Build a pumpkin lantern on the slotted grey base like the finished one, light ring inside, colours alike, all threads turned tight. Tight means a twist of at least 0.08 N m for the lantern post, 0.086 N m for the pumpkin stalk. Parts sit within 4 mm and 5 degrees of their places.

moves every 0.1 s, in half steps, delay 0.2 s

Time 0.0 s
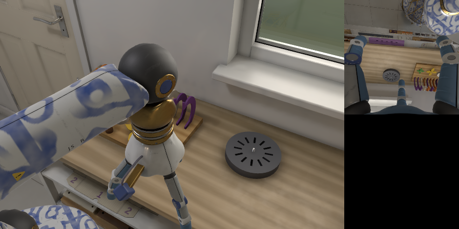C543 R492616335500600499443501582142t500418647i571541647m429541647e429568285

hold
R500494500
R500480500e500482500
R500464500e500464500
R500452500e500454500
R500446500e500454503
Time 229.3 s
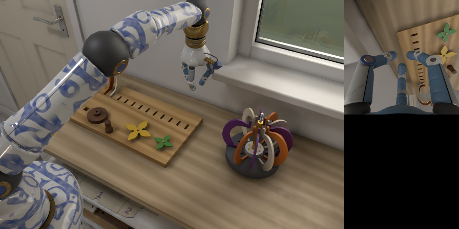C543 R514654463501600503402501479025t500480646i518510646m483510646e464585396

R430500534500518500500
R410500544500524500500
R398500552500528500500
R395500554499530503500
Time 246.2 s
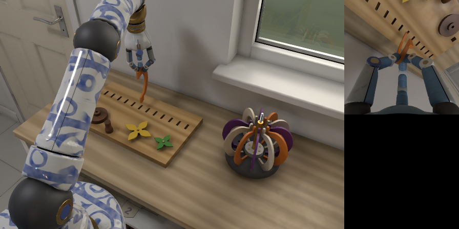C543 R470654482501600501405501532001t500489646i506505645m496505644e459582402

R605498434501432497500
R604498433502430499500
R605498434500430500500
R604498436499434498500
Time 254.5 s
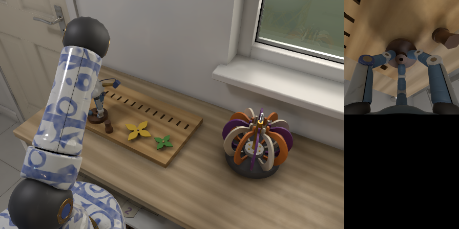C543 R426688465500600500459500409027t500478647i518510647m482511647e454580402

Rt500505498i495497497m505497497
Rt500511495i487492493m513493493
R502498499t500517492i479488488m519489488
R502478499t500517492i479488488m519489488
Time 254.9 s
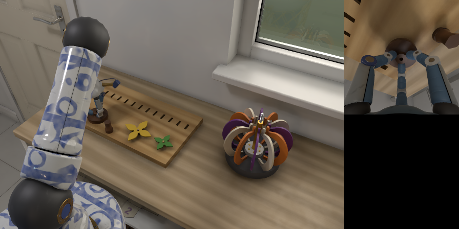C543 R426688465500600500459500409022t500480647i517510647m485509647e454580402

R503460498t500516492i480488488
R516456495500504500500i481488488m520489488
R533462489500508500500m520490488
R558468480500512500500
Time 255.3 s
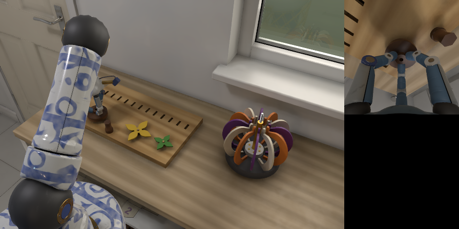C543 R426684465500600500459500409019t500482646i515509646m485508646e454578401

R582468473500518500500
R602466467498524501500
R615464461498526501500
R621462460497526499500
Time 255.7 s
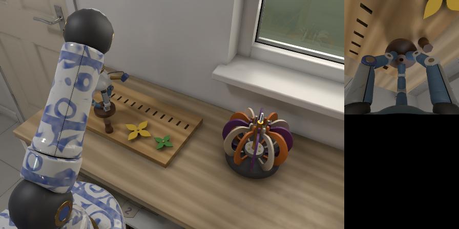C543 R437677461500600501452501413019t500482646i515509646m485509646e459572394

R621460460497526499500
R621460460498528501500
R623460459500528500500
R623460459500528500500
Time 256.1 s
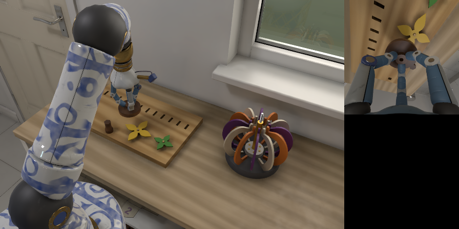C543 R461669453499600500436499423019t500482646i515509646m485509646e468565383

R621462460499528498500
R621462460497528499500
R621460460497528499500
R621460460500526500500i482487488
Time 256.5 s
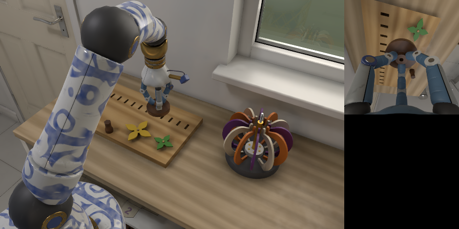C543 R487661445499600500422499438019t500482646i515509646m485509646e474562373

R620462458500526500500
R622462457500528500500
R619462461499528498500
R621462460499528498500
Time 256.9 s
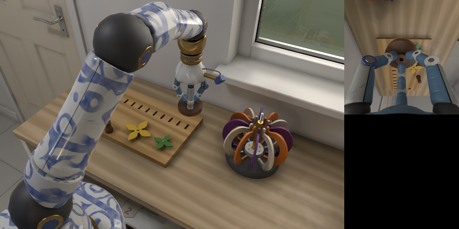C543 R512652437498600500411498454019t500482646i515509646m485509646e480563367

R619462461499526498500
R617462460500526500500
R613464462500526500500
R594472470500520500500
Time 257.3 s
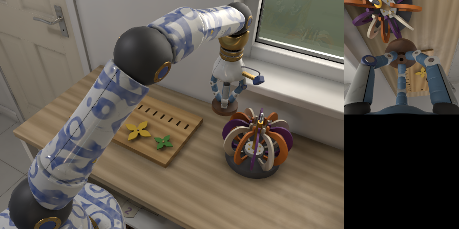C543 R534646430498600500404498471019t500482646i516509646m486509646e489568366

R572484476499516498500
R545506486499510498500
R526522493499506498500
R512520497
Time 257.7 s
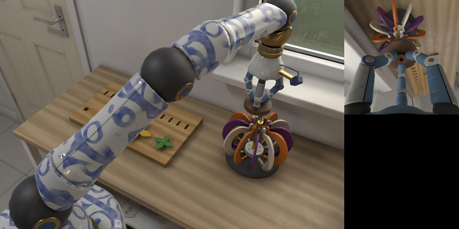C543 R557639422497600500401497488019t500482646i516509646m486509646e498579368

hold
hold
hold
hold
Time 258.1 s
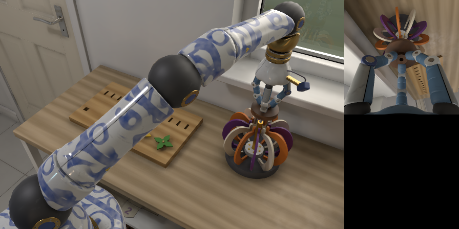C543 R561642421498600500400498491019t500482646i516509646m486509646e500583369

R498502501499500498500
R497506502498500497500
R494508506498500497500
R494508506497500495500
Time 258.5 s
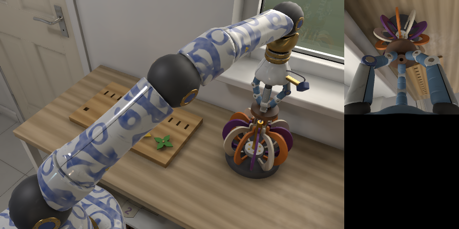C543 R561642421499600499400499491019t500482646i516509646m486509646e500582369

R496510505
R497510502498500497500
R500512500
R500512500
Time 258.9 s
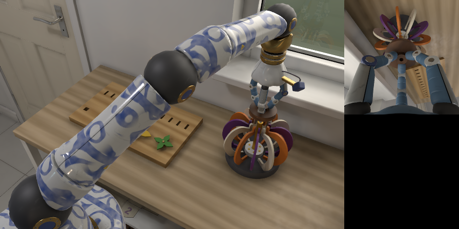C543 R560644422501600498400501491019t500482646i516509646m486509646e498581369

R500512500
R500510500
R500508500
R500510500
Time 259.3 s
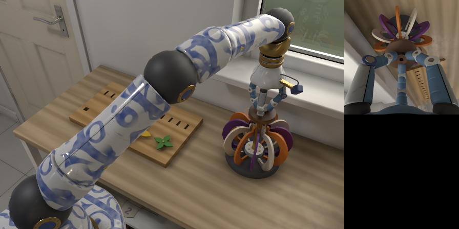C543 R560647423502600497400502491019t500482646i516509646m486509646e498581369

R500512500
R500510500
R500510500
R500510500
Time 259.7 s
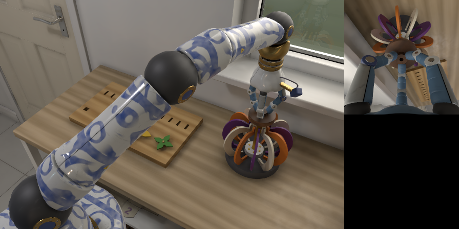C543 R560649423502600497400502491019t500482646i516508646m486509646e498581369

R500510500i481488488m518489489
R498510501
R498510501
R500510500
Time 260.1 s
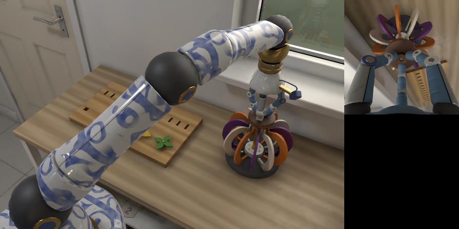C543 R560651422502600497400502491019t500482646i516509646m486509646e499581369

R500512500
R500512500
R498510501
R498510501
